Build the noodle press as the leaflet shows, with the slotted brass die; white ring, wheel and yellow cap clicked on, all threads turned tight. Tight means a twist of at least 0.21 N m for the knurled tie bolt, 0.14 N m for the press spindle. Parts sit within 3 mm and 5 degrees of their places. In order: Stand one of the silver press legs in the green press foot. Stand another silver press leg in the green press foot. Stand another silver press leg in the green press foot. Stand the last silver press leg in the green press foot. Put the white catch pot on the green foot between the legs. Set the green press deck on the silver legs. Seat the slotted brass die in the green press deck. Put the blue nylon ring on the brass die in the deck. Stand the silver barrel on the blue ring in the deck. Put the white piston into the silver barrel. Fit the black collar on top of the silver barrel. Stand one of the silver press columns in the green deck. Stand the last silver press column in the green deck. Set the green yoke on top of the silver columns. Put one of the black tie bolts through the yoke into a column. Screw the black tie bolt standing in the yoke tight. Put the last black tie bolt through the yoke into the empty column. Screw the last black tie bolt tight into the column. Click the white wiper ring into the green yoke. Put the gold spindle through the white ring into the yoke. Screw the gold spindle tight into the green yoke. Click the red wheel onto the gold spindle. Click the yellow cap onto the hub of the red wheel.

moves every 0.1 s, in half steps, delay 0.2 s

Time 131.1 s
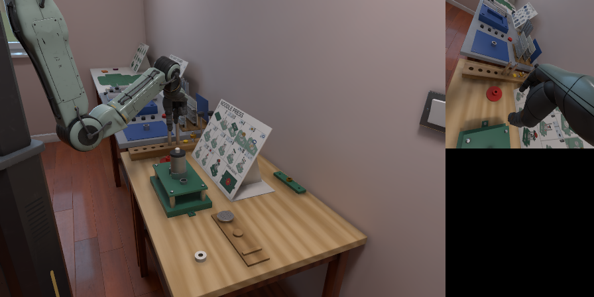C523 R452602552499600499513501599041t519515649i519597650m508553589r487549580e403577461

R475510600
R475510600
R477512600
R477514600
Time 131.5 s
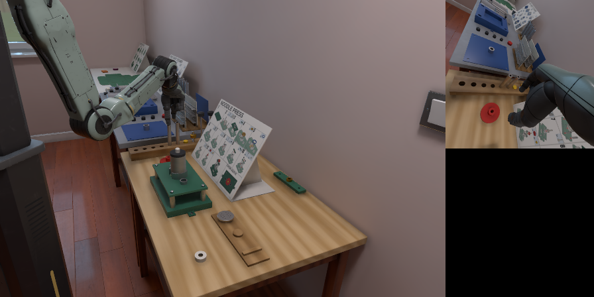C523 R447604575500600499513501599041t519515649i519597650m508553589r487549580e407574474

R478518594
R481520581
R487526554
R494530529
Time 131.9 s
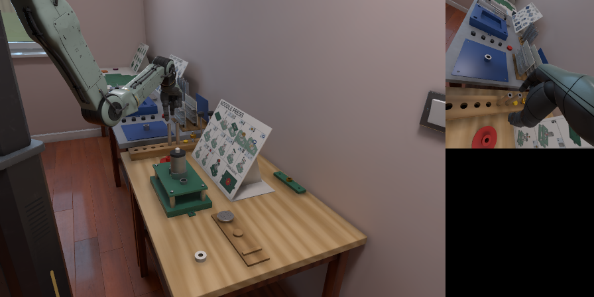C523 R442608595500600499513501599041t519515649i519597650m508553589r487549580e409568488

R499524510
R502514502
R502508498
hold
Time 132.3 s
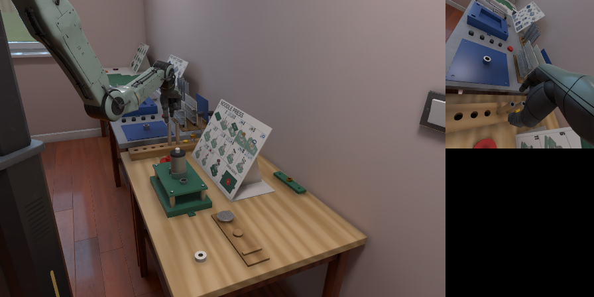C523 R441612599500600500513500599041t519515649i519597650m508553589r487549580e409567490

hold
hold
R500504498t500504500i500496500
R500510498t500507500i500493500
R498512498t500510500i500490500
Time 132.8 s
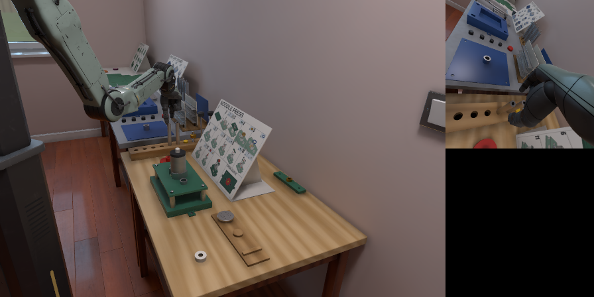C523 R441613599500600500513500599041t519515649i519597650m508553589r487549580e409567490

R498512498t500511500i500490500
R500512498t500510500i500495500
R500512500t501502500i501495500
R500510500t501502500i501496500
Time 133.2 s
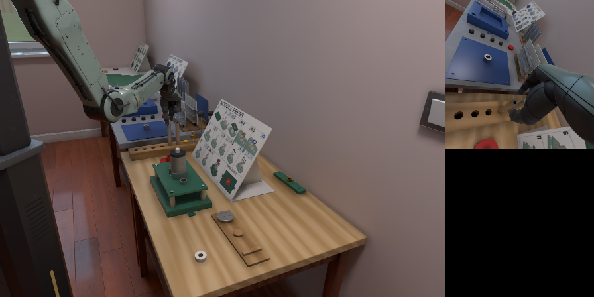C523 R441616599500600500513500599023t519527649i519586650m508553589r487549580e409568489

R500510500i500497500
R500512500t500506499i500494499m500499499r500500498
R500512500t500501500i500499500m500500501r500499500
R500510500t500502500i501497500m500500501
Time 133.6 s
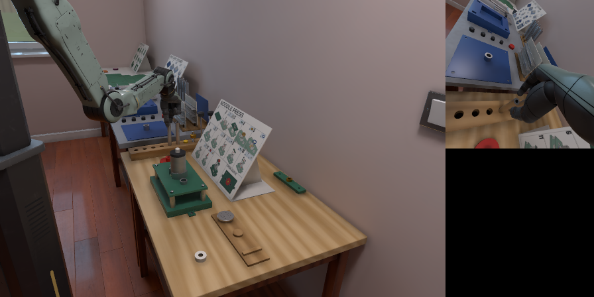C523 R441618599500600500513500599018t520530649i520582650m508553589r487549580e409568489

R500510500t500506499i501494499m500500498r500500498
Rt499500500i500501500m499500500r500501500
hold
Rt500496501r500500502
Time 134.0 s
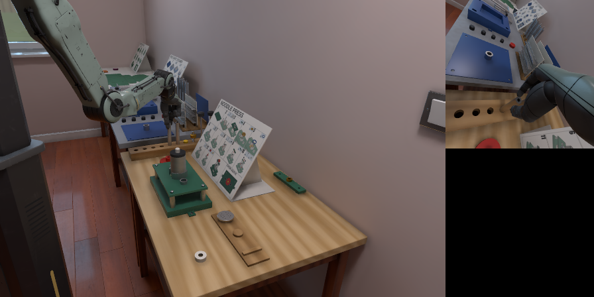C523 R441621599500600500513500599010t520535648i521576649m508552588r487548578e409568489

R500500500i499502500
Rt500501500i499499500
Rt500505500i500496500
Rt500506500
Ri500496500
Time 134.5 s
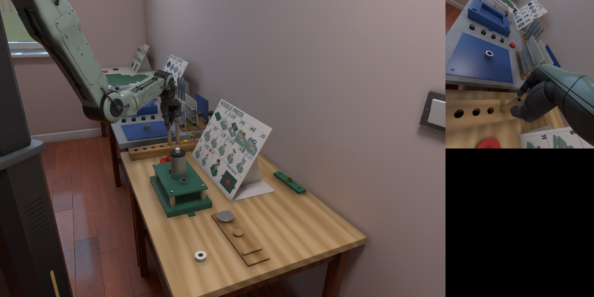C523 R441621599500600500513500599013t519533649i520579650m508553589r487548580e409568489

Rt500504500i500496500
Rt500504500i501496500
Rt500504500i501495500
Rt500504500i501495500
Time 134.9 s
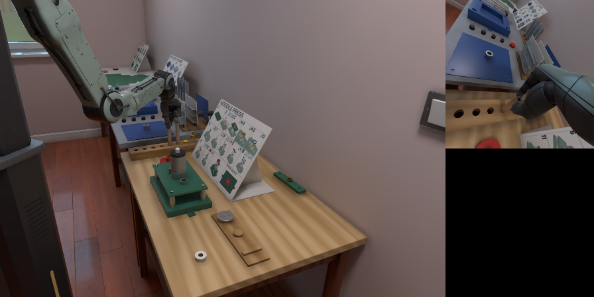C523 R441621599500600500513500599005t520539649i521574650m507553589r487548580e409568489

Rt500503499i500497499r500500499
Rt501507498i501494498m501500497r500500497
Rt501511496i501490496m501500496r500500496
Rr500500496
R500496500t501512497i502489497m500500496r500500497
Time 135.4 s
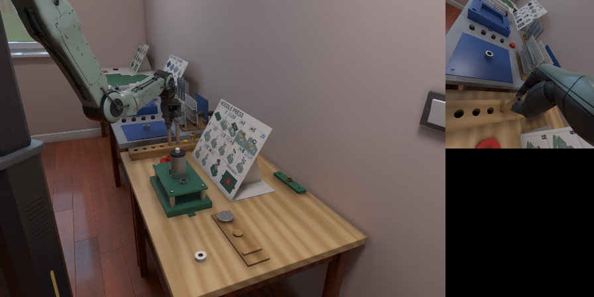C523 R441621599500600500513500599003t520541649i522572650m508553588r487548578e409568489

R500478500i502489497m500500496r500500497
R500456500m500500496r500500497
R502430498502500500500m500500496r500501497
R503410492504502499500m500500496r500501497
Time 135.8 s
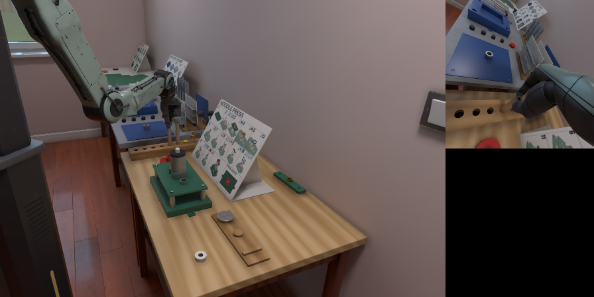C523 R441617599500600500513500599002t520541649i522572650m508553582r487549573e409568489

R505402477504504499500
R507404461504504499500m500501497r500501497
R513412444504504499500
R518426427504504499500
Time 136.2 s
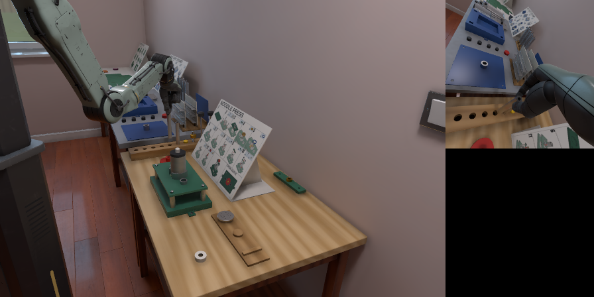C523 R442598595501600504515496599002t520542649i522572650m508553578r487550570e409569487

R521442412504504499500m500500499r500502499
R523456404504504499500
R525470398504502499500
R524478396502502500500
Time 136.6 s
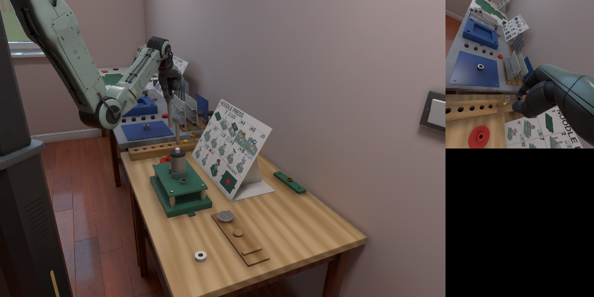C523 R445583579502600508518491598002t520542649i522572650m508554576r487552568e408573477

R524482396502504500500
R524484394504504501500
R524484394504504501500
R526482394502504500500
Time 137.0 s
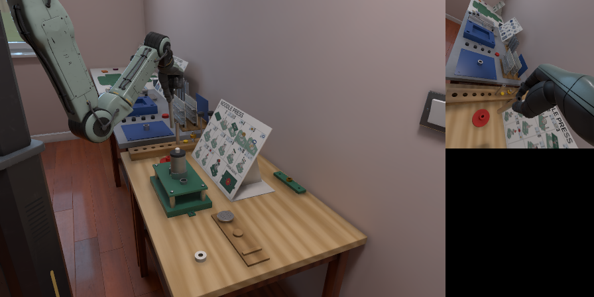C523 R450578556503599513520487597002t520542649i522572650m509554576r487552567e404577463

R524482396502504498500
R524484396504504499500
R523484400504504499500
R523484402502504500500
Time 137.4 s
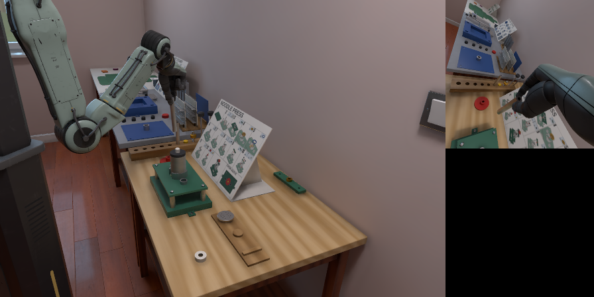C523 R455573533504598517523483596002t520542649i522572650m509554576r487552567e399578452

R522486406502504500500
R520488411502504500500
R521494412502504500500
R521504412502504500500
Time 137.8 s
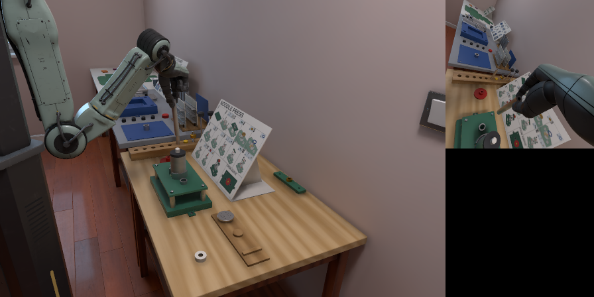C523 R460570512505598521526479594002t520542649i522572650m509554576r487552567e395578448

R521516414502502500500
R521540418502502498500
R518564425
R511586446500502500500
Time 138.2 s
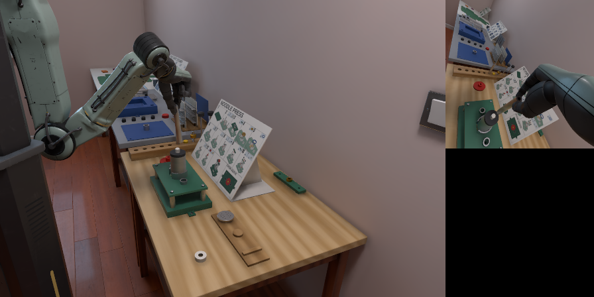C523 R465572494507597524528475593002t520542649i522572650m509554576r487552567e390579447

R506596469
R502588486
R501570494
R500542498
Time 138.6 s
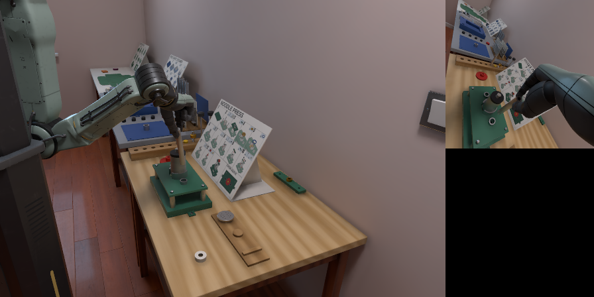C523 R467590483507597525529474592002t520542649i522572650m509554576r487552567e380578448

R500518500
hold
R500500500
R500500500
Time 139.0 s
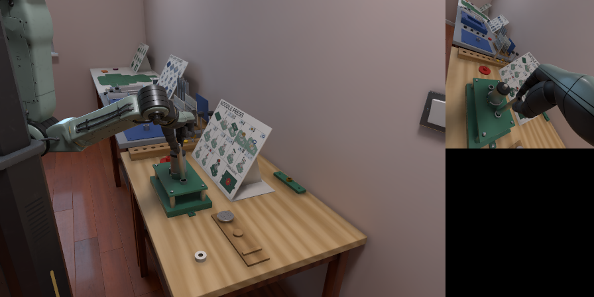C523 R467598483507597524529475592002t520542649i522572650m509554576r487552567e378578449

hold
hold
R501506494504500499500
R503512490508500499500
R501510492
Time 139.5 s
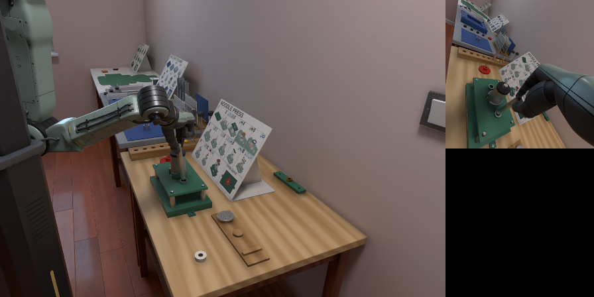C523 R467599483508596525529474592002t520542649i522572650m509554576r487552567e378578449

R499506496
R500502498498500500500
R500498500494500503500
R504496514485500506500
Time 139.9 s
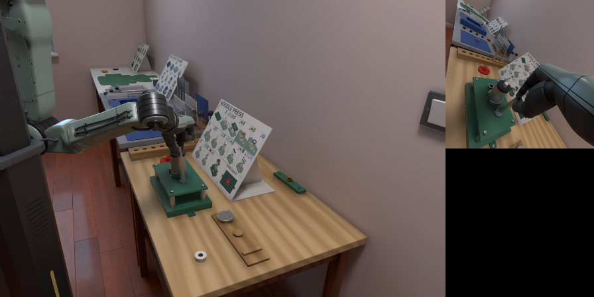C523 R467600481508596527529472592002t520542649i522572650m508554576r487552567e377577449

R510496529477500507500
R511496537473500508500
R511498535475500507500
R507500525482500504500
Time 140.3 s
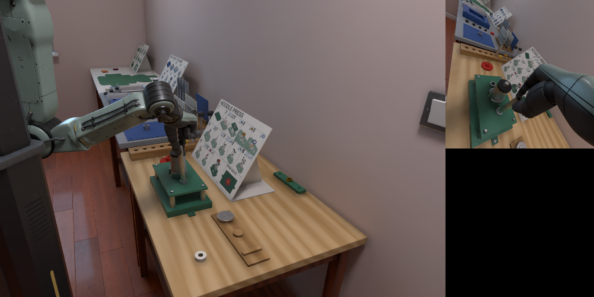C523 R469600486503599512530488595002t520542649i522572650m509554576r487552567e383578447

R504500514492500501500
R501500506498500500500
hold
hold
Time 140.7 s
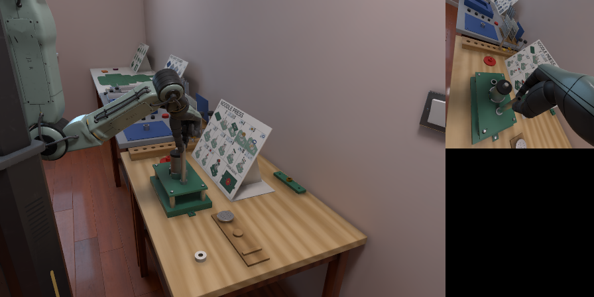C523 R470600489500600503530497595002t520542649i522572650m509554576r487552567e388578446

R500506500
R500512502498500500500
R500510500
hold
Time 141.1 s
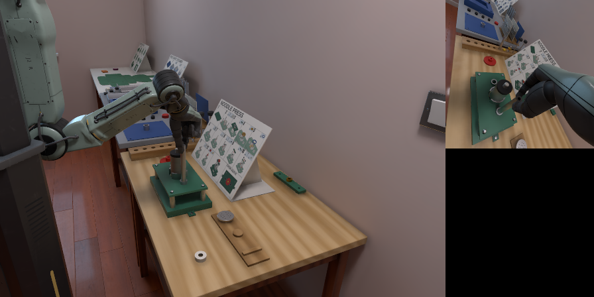C523 R470602490500600502530498595002t520542649i522572650m508554576r487552567e387578446

R500500500
hold
Rt501508498i501491498
R500500500500498500500t500503499i500497499
Rt500499500i500501500
R500498500
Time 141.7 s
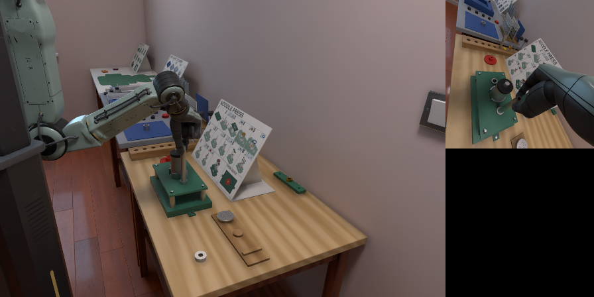C523 R470602490500600502529498596003t520541649i521573650m509554576r487552567e387578446

R500494500500502500500t500499500i500501500
R500480502
R497468508t500497500i500503500
R494464531t500493500i499506500m500499503r500498503
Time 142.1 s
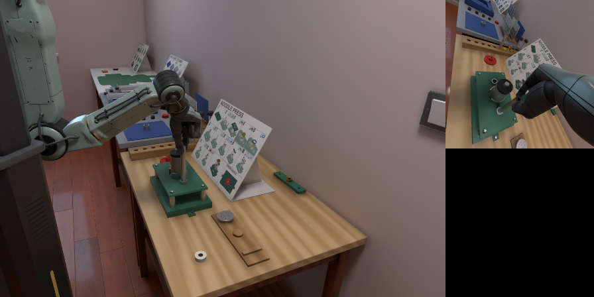C523 R470600490500600502530498595006t520539649i521574650m509554576r487552567e388578446

R490468558t500493500i499506500m500500505r500497507
R485480585m500497507r500497508
R481494599m499499508r500499507
R480506606m499501505r500499505
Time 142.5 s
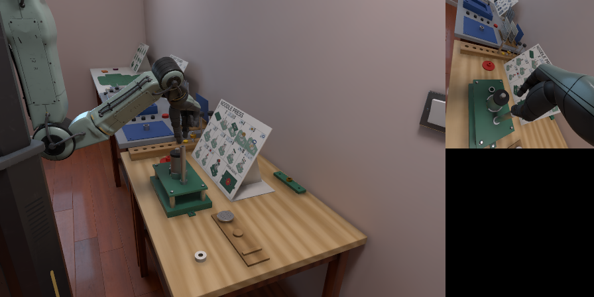C523 R468594502500600501530499595015t520532649i521581650m509552581r487549574e392579447

R482510605m500502504
R480512606502500500500m500500503r500500502
R480514606m500500503
R482516605502500500500m500500502
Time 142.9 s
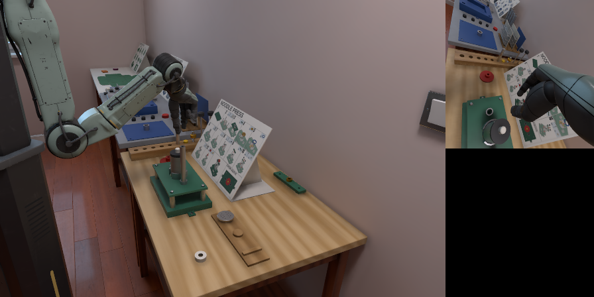C523 R464595525500600500530500595016t520532649i520581650m508553587r487548579e397578451

R482516605
R480516606502500500500
R480516606
R482516605
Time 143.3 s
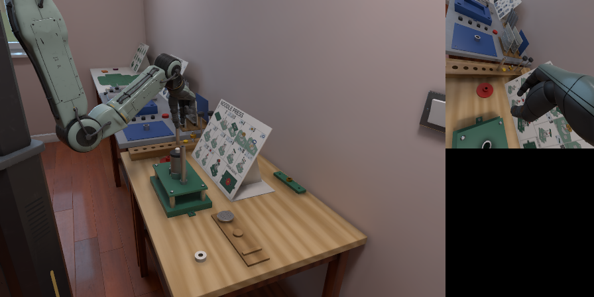C523 R460599548500600500530500595016t520532649i520581650m508552589r487549580e403577460

R482516605
R482516605
R482516605
R482516605500500498500
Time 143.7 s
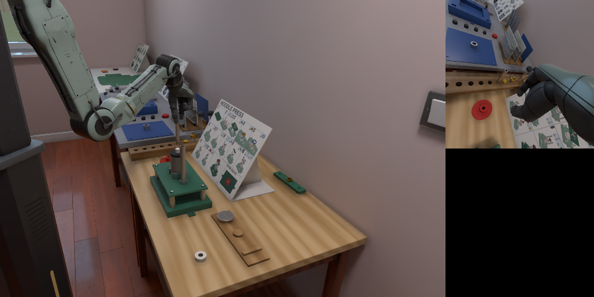C523 R455602572500600500530500595016t520532649i520581650m508552589r487549580e408574473

R482518603
R483520597502500500500
R485524587
R492528560
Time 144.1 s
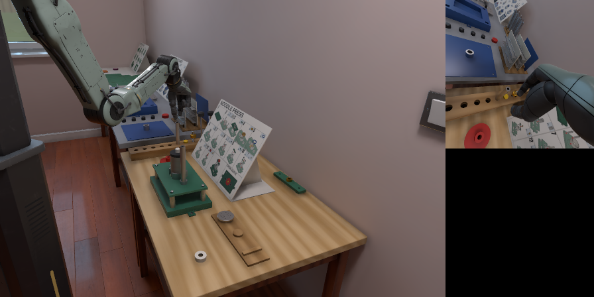C523 R451606594500600499530501595016t520532649i520581650m508552589r487549580e411567489

R496532531
R499524510
R502514500
R502506498
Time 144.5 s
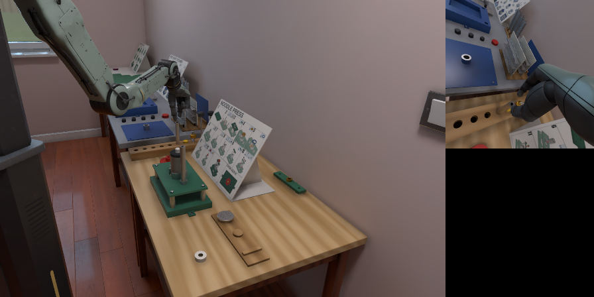C523 R450612604500600499530501595016t520532649i520581650m508552589r487549580e412564495

hold
hold
R500516498
R499532496
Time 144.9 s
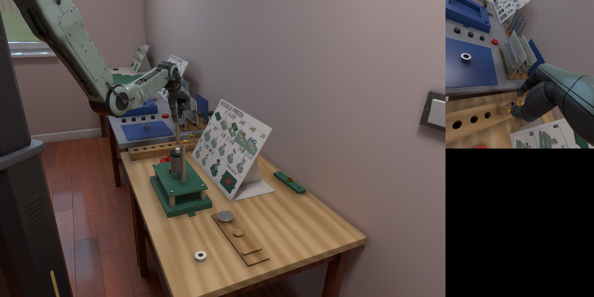C523 R450613603500600500530500595016t520532649i520581650m508552589r487549580e412564495

R500538498
R500532500
R500518500
hold
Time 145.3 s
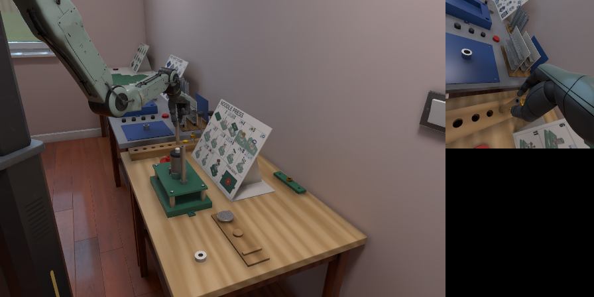C523 R450620603500600500530500595016t520532649i520581650m508552589r487549580e412565494

hold
Rt500502500i500497500
Rt500506500i500494500
Ri500494500
Rt500505500i501493500
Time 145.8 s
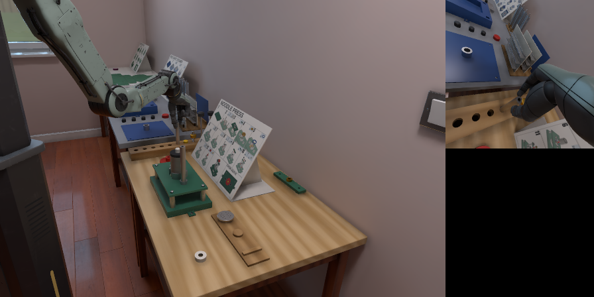C523 R450621603500600500530500595012t520534649i521578651m508552589r487549580e412565494

Rt500505500i501493500
Rt500505500i501493500
Rt500502499i500497499
Rt500506498i501494498m500500499r500500499
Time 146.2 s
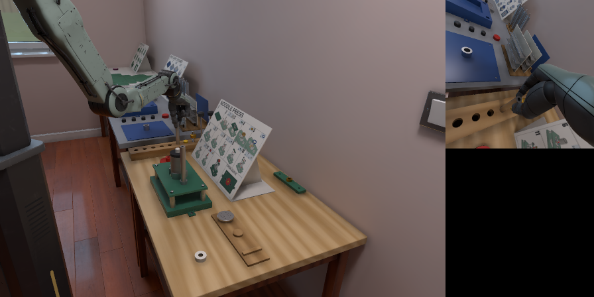C523 R450621603500600500530500595004t520539649i521572651m508553589r487549580e412565494

Rt501510496i502490496m500500496r500500496
Rt501511496i502489496
R500496500t501512497i502489497m500500496r500500496
R500480500i501489497m500500496r500500497
R500462500m500500496r500500497
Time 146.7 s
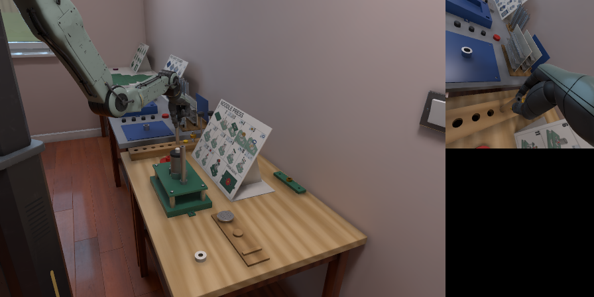C523 R450621603500600500530500595003t520539648i522570650m508553586r487549576e412565494

R502444498500498500500m500500496r500501497
R503434490498498500500
R505436465494496501500i502488496m500500496r500501497
R508448436490494503500r500501497
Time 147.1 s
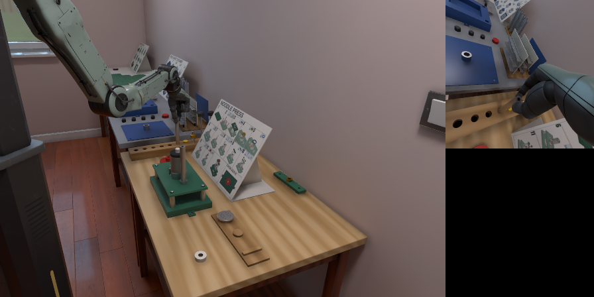C523 R450611602500600500529500596003t520540649i521571651m508553581r487549572e412565494

R511464416490494503500m500501497r500501497
R512476406488494504500m500501498r500501498
R511482402488494504500
R511486402488494504500
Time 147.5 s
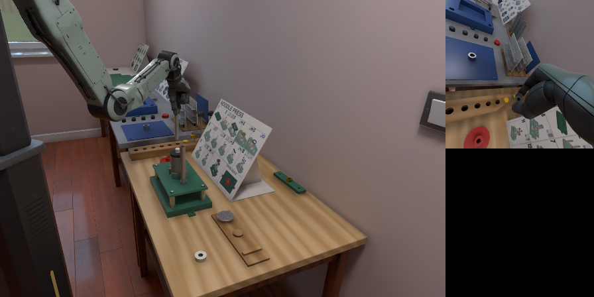C523 R452601588499600495525505597003t519540649i521570650m508554577r487551568e412569486

R511488400486494504500
R511488400486494504500
R511488402486494504500
R511488402488494504500t501508498i501493498r500501500
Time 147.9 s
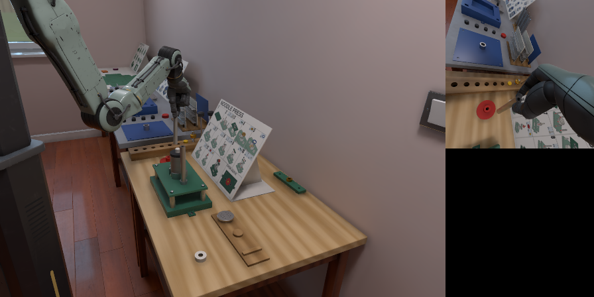C523 R454598566497599487521513597003t519540649i521570650m508554576r487551568e411573476

R511490400488494504500
R511492404486494502500t499495502i499506502m500499514r500497512
R506496441t499499502i499503502
R504500481t500501501i500500502
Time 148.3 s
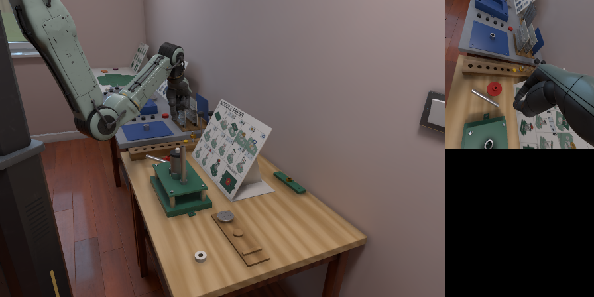C523 R456595544497598480517520597000t520547647i523563648m508554576r487552568e409575467

Rt500505500
Ri500497499
Rt500507498i501493497m500500498r500500499
Rt501509497i502491497m500499496r500500496
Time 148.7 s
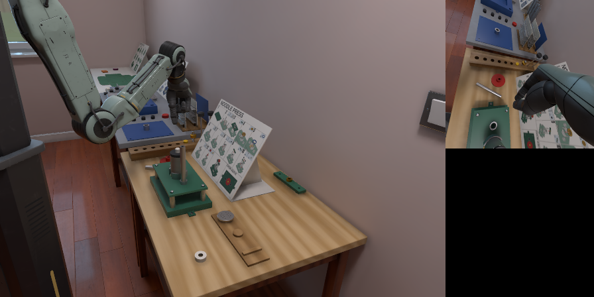C523 R457595539497597477515523596000t520548649i522565651m508553590r487548579e409575467

Rt501504499i501496499
Rt500503499m500500496r500500496
R496506503502500498500t500501499i500498499r500500498
R485516508503498490500t500495500i499505500m500500501r500500501
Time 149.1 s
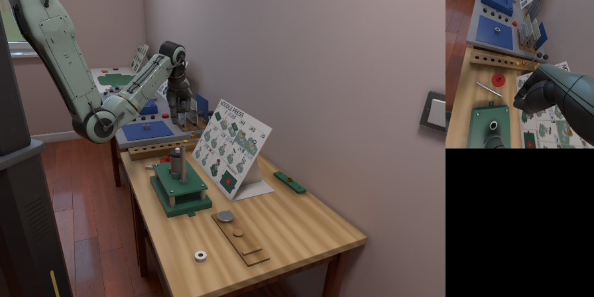C523 R457595538496597477515523596000t520549649i523564650m508552586r487548576e409575467

R472532514502494482500t500486500i498514500m500500504r500500504
R459548522502492473500t500484501i498516500m500500505r500500505
R449558527506490469500t500488500
R445562528507490465500t500495500
